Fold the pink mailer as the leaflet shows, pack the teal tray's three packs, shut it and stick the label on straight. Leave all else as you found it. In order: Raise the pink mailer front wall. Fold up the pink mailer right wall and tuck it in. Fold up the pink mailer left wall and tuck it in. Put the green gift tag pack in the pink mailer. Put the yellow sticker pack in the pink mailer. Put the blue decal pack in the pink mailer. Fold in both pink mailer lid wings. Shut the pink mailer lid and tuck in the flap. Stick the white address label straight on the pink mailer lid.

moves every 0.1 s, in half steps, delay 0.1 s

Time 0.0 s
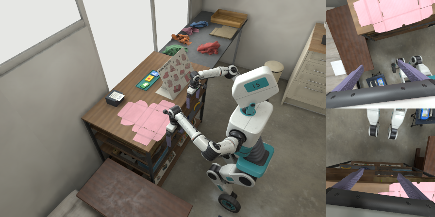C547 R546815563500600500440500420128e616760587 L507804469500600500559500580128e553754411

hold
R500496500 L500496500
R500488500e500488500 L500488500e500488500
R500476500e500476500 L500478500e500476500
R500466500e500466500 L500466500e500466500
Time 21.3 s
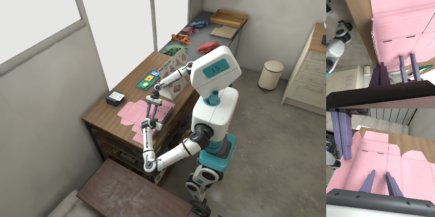C547 R459838545473582450412500547040e545756598 L482830525531570564412495548002e473787408

R519432526491530475503 L500500450501500497500
R516462518489538464500 L496498436
R513478513488542463504 L496496436502500496500
R511486510488544463500e492476491 L497494440503500498500
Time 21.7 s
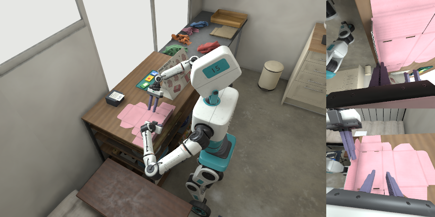C547 R463823551477583449424517563040e549746601 L481830516532570564412496548002e476786399

R510490508486544461506e493480490 L497490440505500497500
R510492508486544461500e489490490 L496488438507500496500
R510494508488544463500e493490493 L496488438507500496500
R509492506488544463500 L497488440507500496500
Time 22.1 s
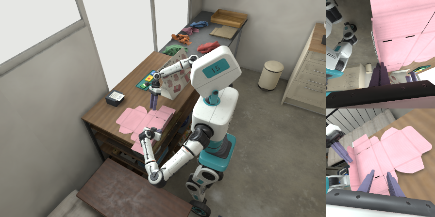C547 R465820554485583447463545581046e547742599 L480827500533566567412496548002e483779382

R510492505488542463500 L498488442506500494500
R509494506488542463500 L496492462
R509494506488544463504 L497496485502500499500
R509494506485544462500
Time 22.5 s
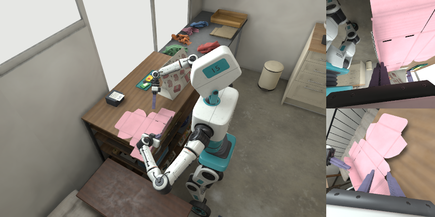C547 R467819555489582444500557582046e546741598 L480825490535563570412496547002e488775376

R509494506486542464500
R506508501491528475500
R499522496
R498532494
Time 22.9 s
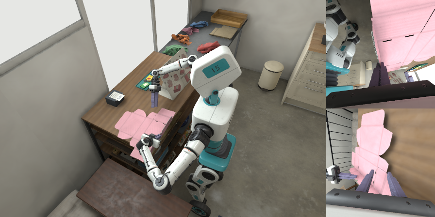C547 R469819555493578438538559571050e545743597 L480825490535563570412496547002e488774376

R495530496
R496522498
R499510498
hold
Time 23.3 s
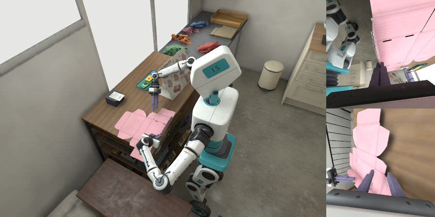C547 R468824555493578438538559571050e544745597 L480825490535563570412496547002e488774376

hold
hold
R495522489502502499496
R489542476502502499492
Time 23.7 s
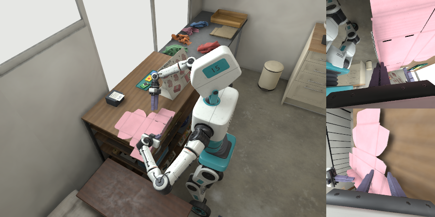C547 R468826554492579439538559571050e543746596 L480825490535563570412496547002e488774376

R487550473e476526482
R486542475498500501482e478520481
R490516480e487506487
R494488487500502500484e499494498
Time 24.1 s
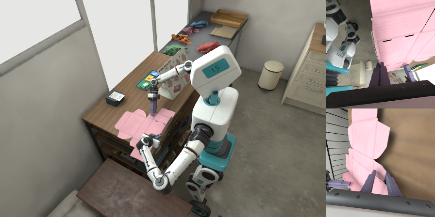C547 R466835549493579439539559571032e539750593 L479825490535563570412496547002e488774376

R494472487e502482499
R494472487500500500486e498484497
R492476484e496486493
R493484490
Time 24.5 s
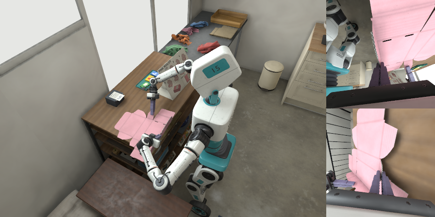C547 R464829546492578438539559570005e539748592 L480825490534563570412496547002e488774375

R496488493 L500502500502500496500
R498494497500500500495 L500500500501502497500
hold
R500502500501498504500 L504500502
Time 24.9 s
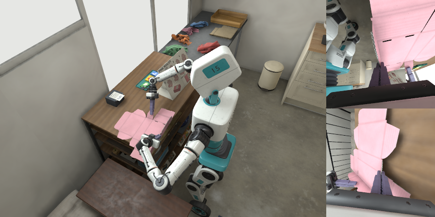C547 R463827545492579439539559571002e538746591 L479825490535562570412497547002e488775376

R504504499501496521500 L504504502498502501500
R509506499502496537500 L504508502497502502500
R510508501501494545500 L505510504497502502500
R510510501502492547500 L503510505497502502500
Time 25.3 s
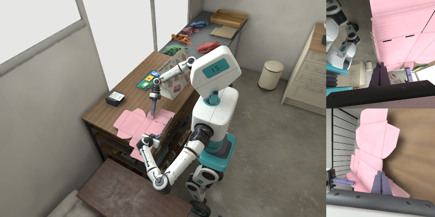C547 R465829544476576440523565572002e548745600 L480827490534565568412497547002e488775376

R510512501503492546500 L502508503497502502500
R511510498503492546500 L502508503495502503517
R511512498503490546500 L504508502495502503500
R511514498505490544500 L502508503497502502500
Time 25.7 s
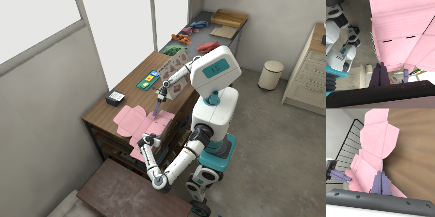C547 R467831544454565439496567574002e561753608 L480829491532569565412497547002e486776378

R509516499505490544500 L502508503497502502500
R511514498508488545500 L501508502
R511512498512486547500 L498506501498500501500
R511508498516484550500 L498504501
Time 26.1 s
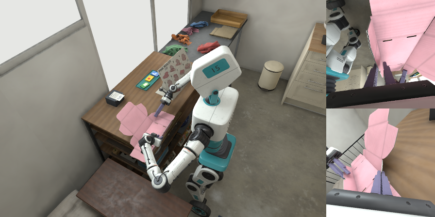C547 R469833544441552438472559576002e571764611 L481830491532570564412496548020e486776378

R512508497517484551500
R512508497518482550500 L498494497500500500509
R509508496522482548500 L486462483
R508508497523482547500 L468432469502500499513
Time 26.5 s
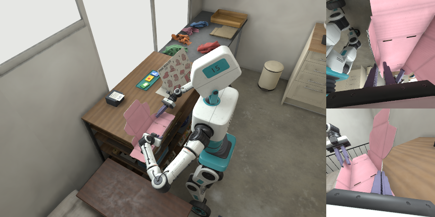C547 R471834544430533436443529577002e586787608 L479827490531570564412496547020e486775377

R508508497523482547500 L440442463505500497500
R508508497523482542500 L415468462507500493515
R504508499516490525500 L405486464509502492500
R500506500508496509500 L403492468510502493506
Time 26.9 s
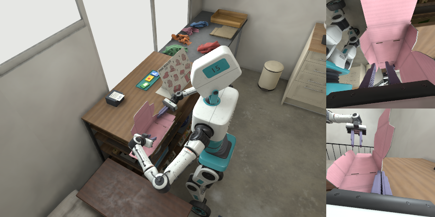C547 R473835544429521432431500572002e591799602 L463818482535566567412498548035e486773377

L401498474508500495500
R500502500 L400504479507500493508
L406510492509500492500e457522566
L416514503510500493500e458516571
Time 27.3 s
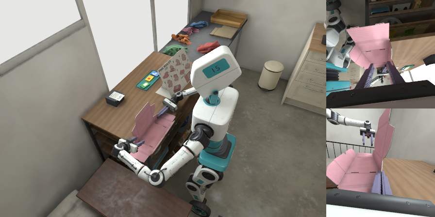C547 R473835544430521432430499572002e591799601 L444818477538559571412499548049e481777385

L444512506505500497500
L473508503
L491504501
hold
